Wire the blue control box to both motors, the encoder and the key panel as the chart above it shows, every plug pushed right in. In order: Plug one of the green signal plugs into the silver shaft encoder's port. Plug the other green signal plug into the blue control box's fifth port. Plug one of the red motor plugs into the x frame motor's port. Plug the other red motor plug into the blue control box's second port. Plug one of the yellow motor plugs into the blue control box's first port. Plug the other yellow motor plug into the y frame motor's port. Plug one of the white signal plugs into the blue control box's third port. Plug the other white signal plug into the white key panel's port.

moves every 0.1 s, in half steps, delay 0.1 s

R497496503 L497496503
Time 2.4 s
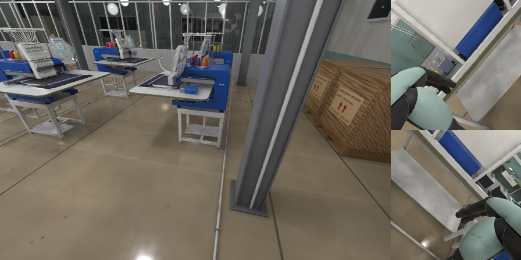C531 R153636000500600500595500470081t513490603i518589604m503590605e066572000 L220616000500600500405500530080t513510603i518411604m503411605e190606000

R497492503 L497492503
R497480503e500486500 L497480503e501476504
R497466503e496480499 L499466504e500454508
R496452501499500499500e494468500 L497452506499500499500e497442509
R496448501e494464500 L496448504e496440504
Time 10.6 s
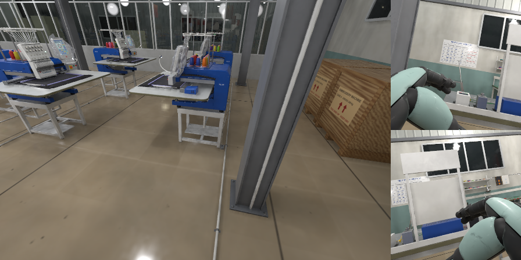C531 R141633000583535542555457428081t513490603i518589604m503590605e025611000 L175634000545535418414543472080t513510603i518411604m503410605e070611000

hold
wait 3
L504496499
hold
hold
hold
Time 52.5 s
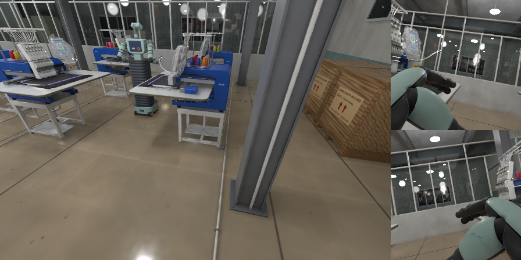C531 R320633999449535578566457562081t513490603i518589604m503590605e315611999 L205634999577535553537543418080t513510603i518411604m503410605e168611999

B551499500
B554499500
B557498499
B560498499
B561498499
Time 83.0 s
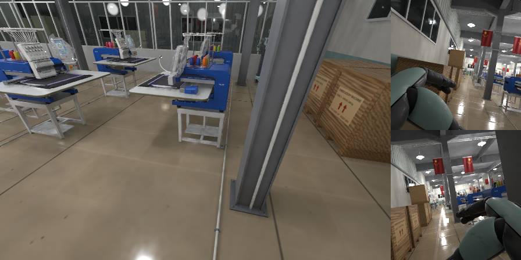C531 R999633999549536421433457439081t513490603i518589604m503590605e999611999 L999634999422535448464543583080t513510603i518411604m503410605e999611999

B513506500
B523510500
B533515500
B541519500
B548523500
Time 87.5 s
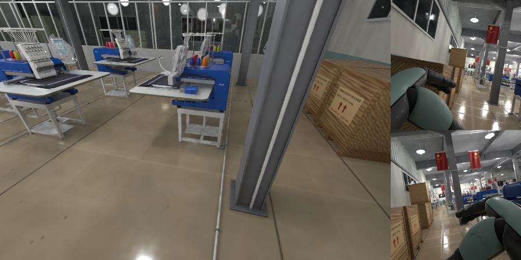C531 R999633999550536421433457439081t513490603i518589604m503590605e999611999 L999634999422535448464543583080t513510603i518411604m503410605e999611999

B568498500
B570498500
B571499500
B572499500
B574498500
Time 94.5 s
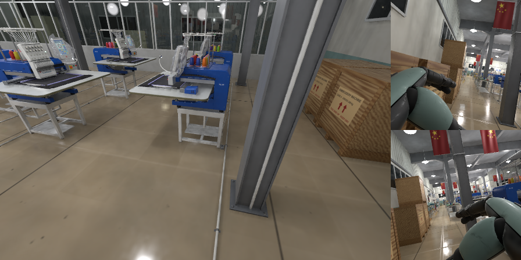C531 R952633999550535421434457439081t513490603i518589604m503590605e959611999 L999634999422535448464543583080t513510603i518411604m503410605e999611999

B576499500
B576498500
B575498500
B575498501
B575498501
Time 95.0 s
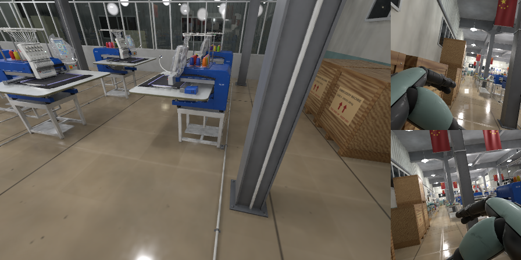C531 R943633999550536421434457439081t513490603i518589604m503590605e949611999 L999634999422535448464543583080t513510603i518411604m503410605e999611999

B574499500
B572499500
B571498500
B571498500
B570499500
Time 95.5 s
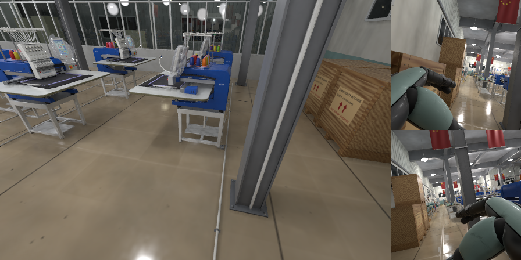C531 R933633999550536421434457439081t513490603i518589604m503590605e940611999 L999634999422535448464543583080t513510603i518411604m503410605e999611999

B567499500
B565498500
B564498501
B562499501
B559499500
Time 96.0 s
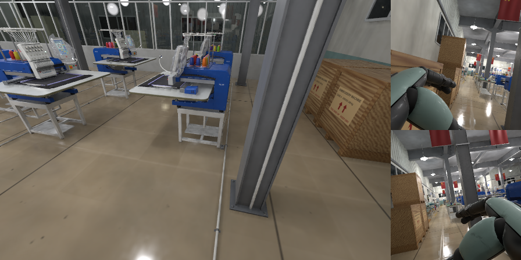C531 R925633999550536421434457439081t513490603i518589604m503590605e932611999 L999634999422535448464543583080t513510603i518411604m503410605e999611999

B557499500
B555499500
B552499500
B549499500
B546499500
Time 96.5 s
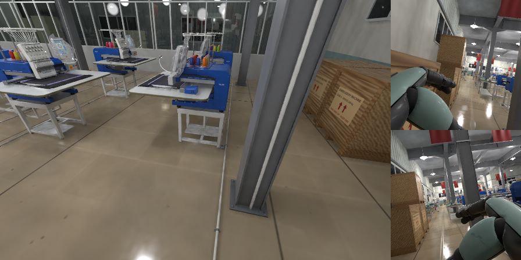C531 R917633999550536421434457439081t513490603i518589604m503590605e925611999 L999634999422535448464543583080t513510603i518411604m503410605e999611999

B543499500
B539499500
B536499500
B533499500
B530500501
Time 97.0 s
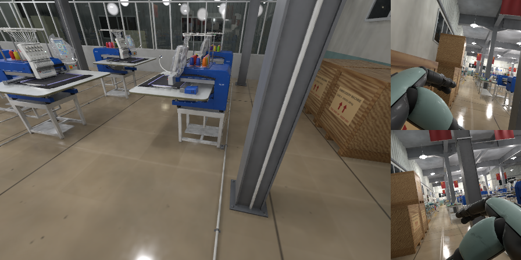C531 R912633999550536421434457439081t513490603i518589604m503590605e919611999 L999634986422535448464543583080t513510603i518411604m503410605e999611999

B526500501
B522499500
B519499500
B515500500
B511500500
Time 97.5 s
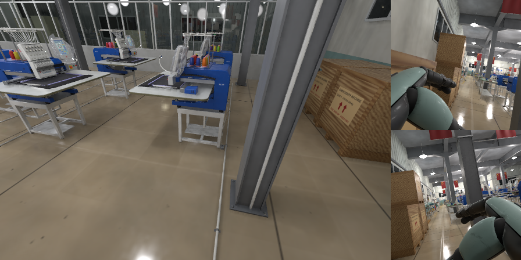C531 R909633996550536421434457438081t513490603i518589604m503590605e916611999 L999634972423535447464543583080t513510603i518411604m503410605e999611999

B508500500
hold
B502500500
B503500500
B507500500
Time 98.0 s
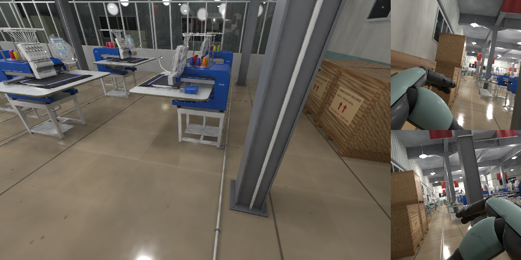C531 R908633993550536421434457438081t513490603i518589604m503590605e915611999 L999634969423535447464543583080t513510603i518411604m503410605e999611999

B511500500
B514500500
B518500500
B521501500
B525501500
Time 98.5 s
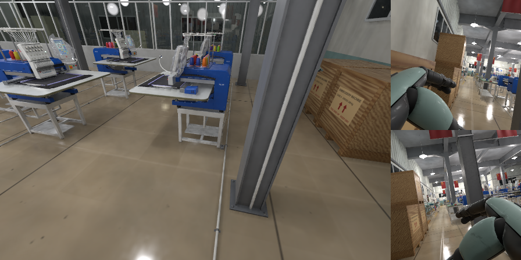C531 R907633987550536421434457438081t513490603i518589604m503590605e914611999 L999634962423535447464543583080t513510603i518411604m503410605e999611999

B528500500
B531500500
B535501500
B538501500
B541501500
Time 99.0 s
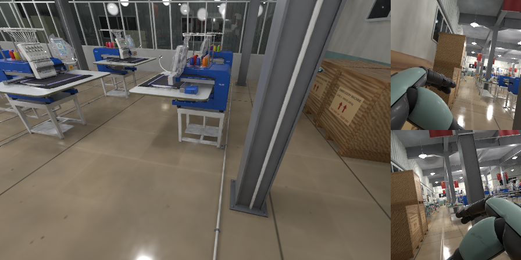C531 R904633971550535421434457439081t513490603i518589604m503590605e911611999 L999633947423535447464543582080t513510603i518411604m503410605e999611999

B544501500
B547501500
B550501500
B552501500
B555501500
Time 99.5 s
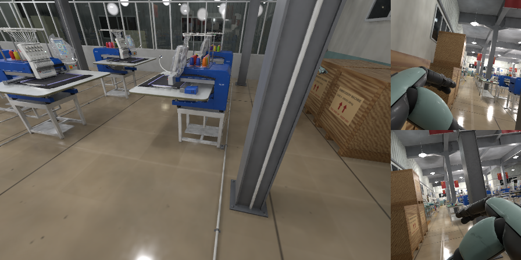C531 R899633947550535421434457439081t513490603i518589604m503590605e906611999 L999634922423535447464543582080t513510603i518411604m503410605e999611999

B557502500
B560502501
B562501501
B564501500
B565502500
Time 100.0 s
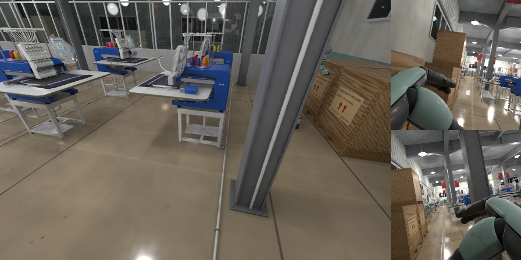C531 R894633915550536421434457438081t513490603i518589604m503590605e901611999 L999634891423535447463543582080t513510603i518411604m503410605e999611999

B567502500
B569501500
B570501500
B572501500
B573502500
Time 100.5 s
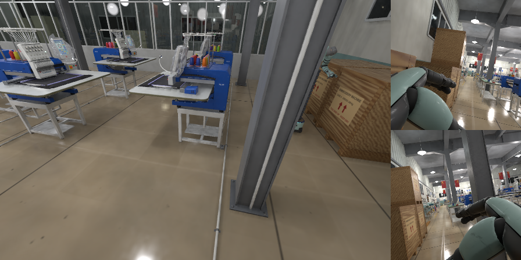C531 R888633882550536421434457438081t513490603i518589604m503590605e894611995 L999634858423535447463543582080t513510603i518411604m503410605e999611964

B573502500
B574502500
B575502501
B575501501
B576501500
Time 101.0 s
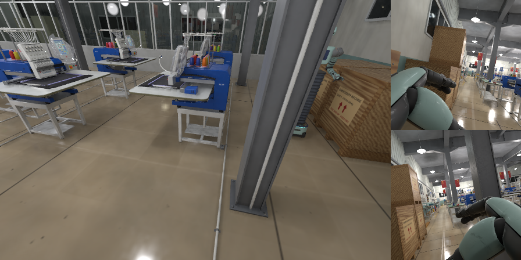C531 R880633838550536421434457438081t513490603i518589604m503590605e887611955 L995634814423535447463543582080t513510603i518411604m503410605e999611925

B576502500
B576502500
B575501500
B574501500
B574502500
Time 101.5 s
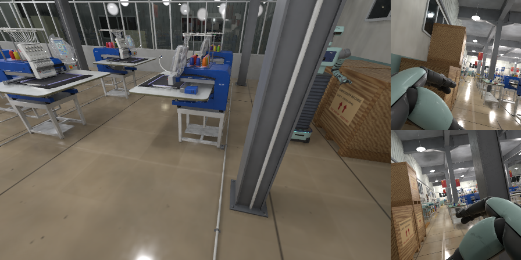C531 R872633797551536421434457438081t513490603i518589604m503590605e879611914 L987634773423535447463543582080t513510603i518411604m503410605e999611883

B574502500
B573502500
B572502500
B570501501
B569501501
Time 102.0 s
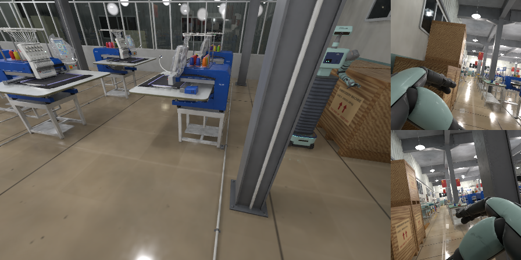C531 R865633757551536421434457438081t513490603i518589604m503590605e872611874 L980634733423535447463543582080t513510603i518411604m503410605e999611844

B568502500
B565502500
B563501500
B561501500
B560501500
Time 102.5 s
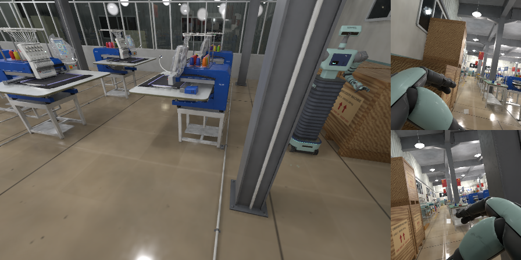C531 R858633721551536421434457438081t513490603i518589604m503590605e865611838 L973634697423535447463543582080t513510603i518411604m503410605e999611808

B557501500
B555501500
B552501500
B550501500
B547501500
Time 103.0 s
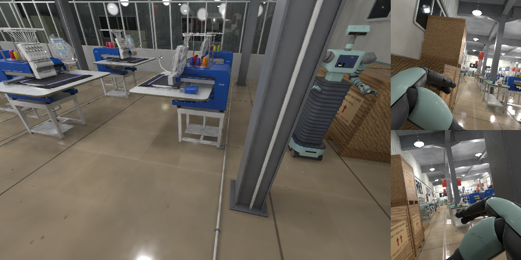C531 R853633690551536421434457438081t513490603i518589604m503590605e860611807 L968634667423535447463543582080t513510603i518411604m503410605e999611777

B544501500
B541501501
B537501501
B534501500
B532501500
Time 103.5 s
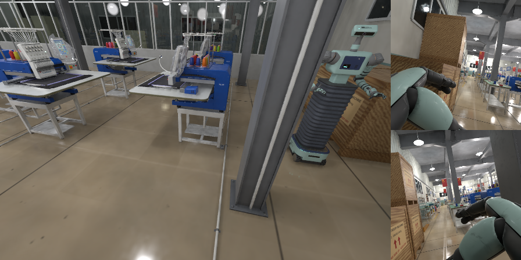C531 R849633667551536422434457438081t513490603i518589604m503590605e855611784 L964634643423535447463543582080t513510603i518411604m503410605e999611754

B528501500
B525501500
B521500500
B518500500
B514500500
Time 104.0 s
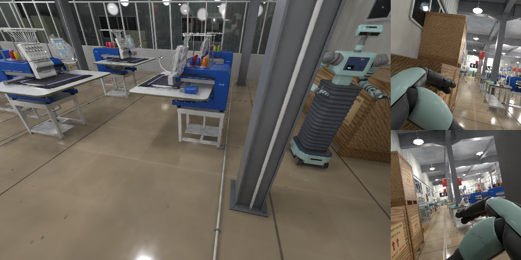C531 R846633652551536422434457438081t513490603i518589604m503590605e853611769 L961634629423535447463543582080t513510603i518411604m503410605e999611739

B511500500
B507500500
B504500500
hold
hold
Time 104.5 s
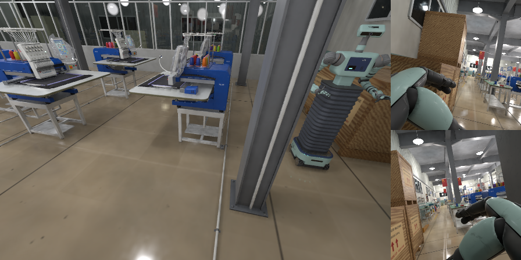C531 R845633647551536422434457438081t513490603i518589604m503590605e852611764 L960634623423535447463543582080t513510603i518411604m503410605e998611734

hold
hold
hold
hold
B502500500
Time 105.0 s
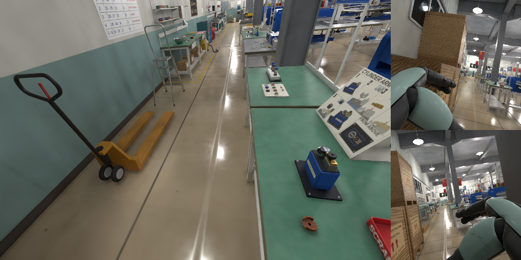C536 R338591000448535578565457563081t513490603i518589604m503590605e334569000 L223591000576535554538543418080t513510603i518411604m503410605e187569000

B506500500
B512500500
B519500500
B525500500
B530500500
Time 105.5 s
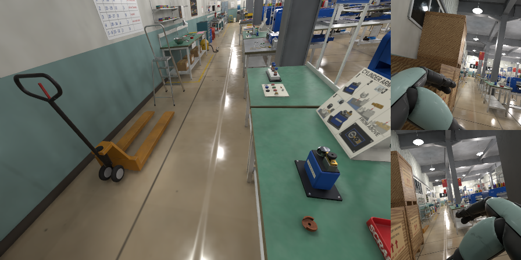C536 R339591000448535578565457563081t513490603i518589604m503590605e335569000 L224591000576535554538543418080t513510603i518411604m503410605e187569000

B536499500
B542499500
B547500500
B551500500
B555499500
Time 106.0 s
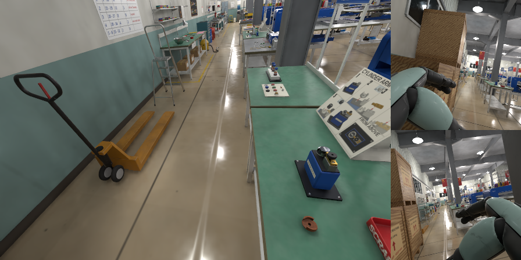C536 R343591000448535578565457563081t513490603i518589604m503590605e339569000 L228591000576535554538543418080t513510603i518411604m503410605e191569000

B559499499
B563500499
B566500500
B568499500
B570499500
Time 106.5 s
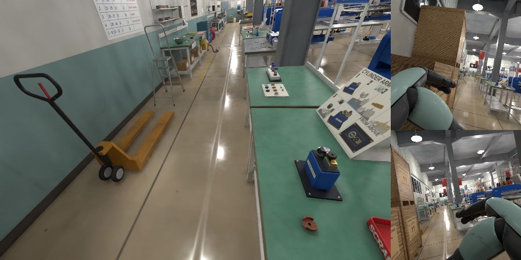C536 R350591000448535578565457563081t513490603i518589604m503590605e345569000 L234591000576535554538543418080t513510603i518411604m503410605e198569000

B572500500
B573500500
B573499500
B572499500
B572499499
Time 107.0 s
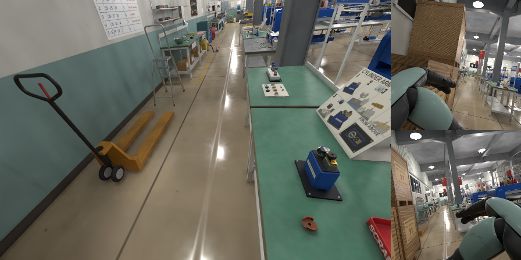C536 R357591000448536578565457563081t513490603i518589604m503590605e352569000 L242592000576535554538543418080t513510603i518411604m503410605e205569000

B571500499
B569500500
B566499500
B563499500
B561500500
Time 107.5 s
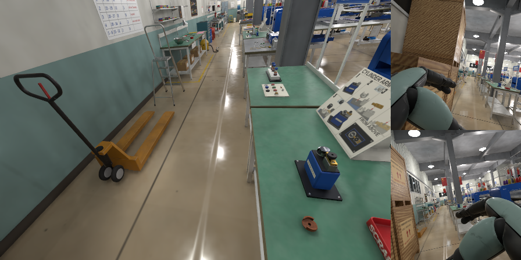C536 R365591000448536578565457563081t513490603i518589604m503590605e360569000 L249592000576535554538543418080t513510603i518411604m503410605e213569000

B557500500
B552499500
B548499500
B543500500
B538500500
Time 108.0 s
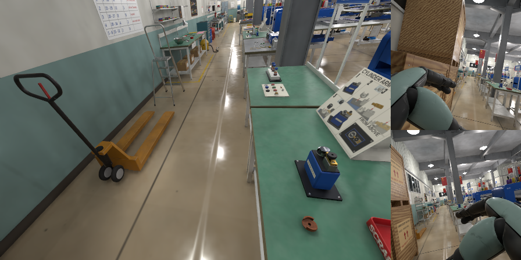C536 R370591000448536578565457563081t513490603i518589604m503590605e365569000 L255592000576535554538543418080t513510603i518411604m503410605e219569000

B532500500
B526500500
B520500500
B514500500
B508500500
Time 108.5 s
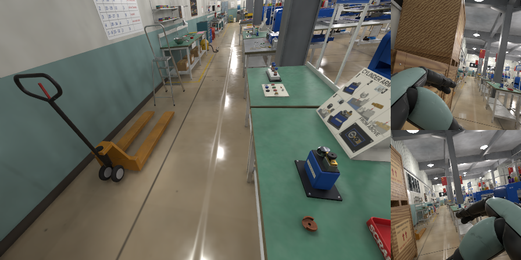C536 R374591000448536578565457563081t513490603i518589604m503590605e369569000 L258592000576535554538543418080t513510603i518411604m503410605e222569000

B504500500
B505500500
B510500500
B516499499
B522499499
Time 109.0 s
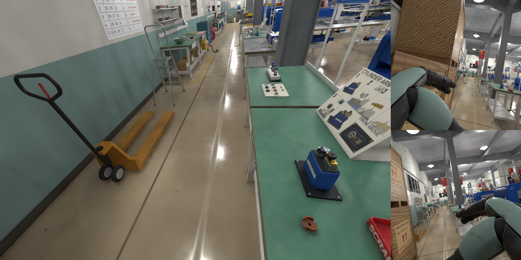C536 R374591000448535578565457563081t513490603i518589604m503590605e369569000 L259591000576535554538543418080t513510603i518411604m503410605e223569000

B528500500
B534500500
B540500500
B545500500
B549500500
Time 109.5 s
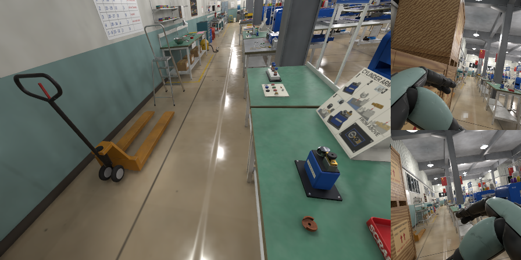C536 R378591000448536578565457563081t513490603i518589604m503590605e373569000 L263591000577535554538543418080t513510603i518411604m503410605e226569000

B553499500
B558499500
B561499499
B565500499
B567500500
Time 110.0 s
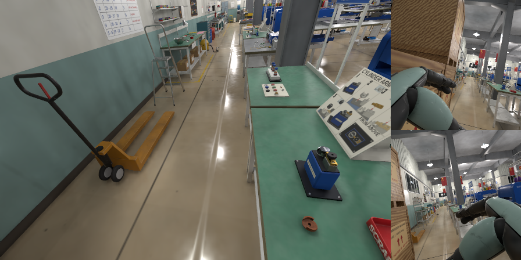C536 R383591000448535578565457563081t513490603i518589604m503590605e379569000 L268591000577535554538543418080t513510603i518411604m503410605e232569000

B569499500
B571499500
B572500500
B573500499
B573499499
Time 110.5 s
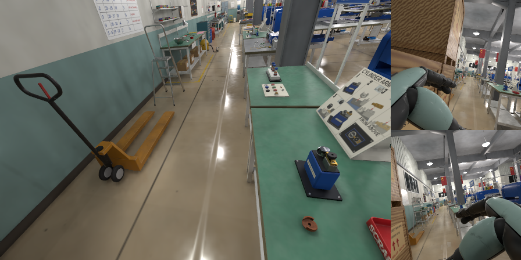C536 R390591000448536578565457563081t513490603i518589604m503590605e386569000 L275591000577535554538543418080t513510603i518411604m503410605e239569000

B573499500
B571499500
B570499499
B568500499
B565500500
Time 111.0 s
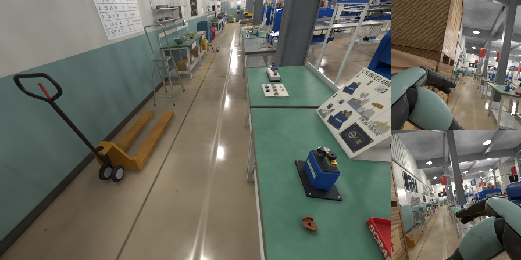C536 R399591000449536578565457562081t513490603i518589604m503590605e394569000 L284592000577535554537543418080t513510603i518411604m503410605e247569000

B562499500
B559499500
B555500500
B551500500
B547500500
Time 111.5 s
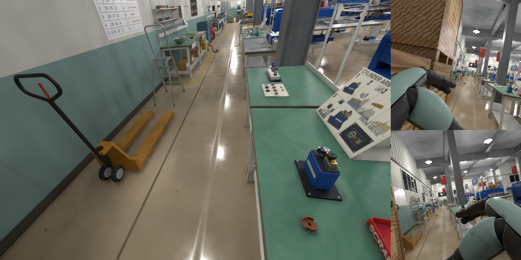C536 R406591000449536578565457562081t513490603i518589604m503590605e400569000 L291592000577535554537543418080t513510603i518411604m503410605e254569000

B542500499
B536499499
B530499500
B525500500
B519500500
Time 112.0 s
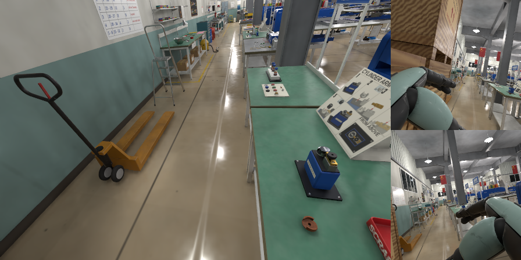C536 R410591000449536578565457562081t513490603i518589604m503590605e405569000 L295592000577535553537543418080t513510603i518411604m503410605e258569000

B513500500
B507500500
B503500500
B505500500
B510500500
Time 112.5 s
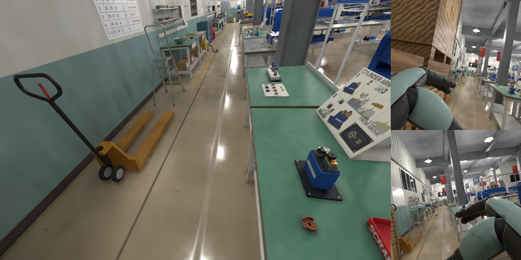C536 R412591000449536578565457562081t513490603i518589604m503590605e406569000 L297592000577535553537543418080t513510603i518411604m503410605e259569000

B515501500
B520501500
B525501500
B531501499
B536501499
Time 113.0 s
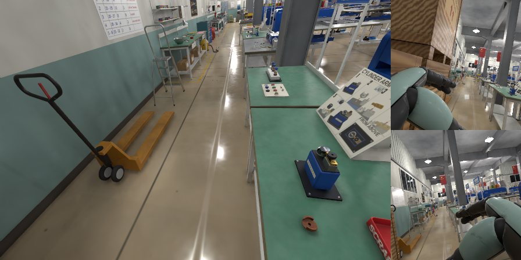C536 R413591000449535578565457562081t513490603i518589604m503590605e408569000 L298591000577535553537543418080t513510603i518411604m503410605e260569000

B540502500
B544502500
B549502499
B553502499
B556502500
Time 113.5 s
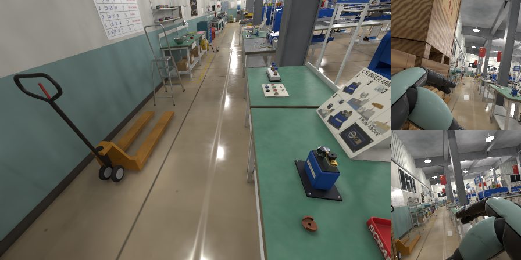C536 R417591000449535578566457562081t513490603i518589604m503590605e411569000 L302591000577535553537543418080t513510603i518411604m503410605e264569000

B560502500
B563502499
B565503499
B567503499
B570503499
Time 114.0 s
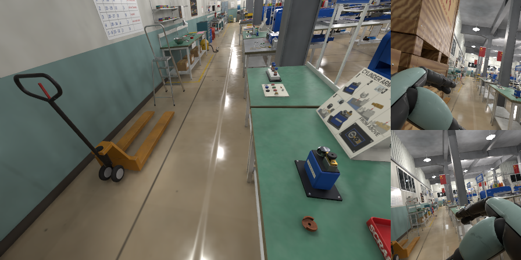C536 R422591000449535578566457562081t513490603i518589604m503590605e416569000 L307591000577535553537543418080t513510603i518411604m503410605e269569000

B571503499
B573503500
B574502500
B573502499
B573503499
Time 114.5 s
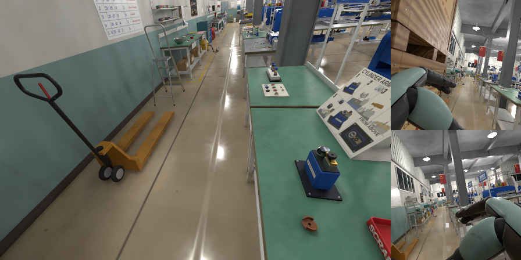C536 R429591000449536579566457562081t513490603i518589604m503590605e422569000 L314592000577535553537543418080t513510603i518411604m503410605e276569000

B574503499
B573503499
B571503499
B570503499
B569503499
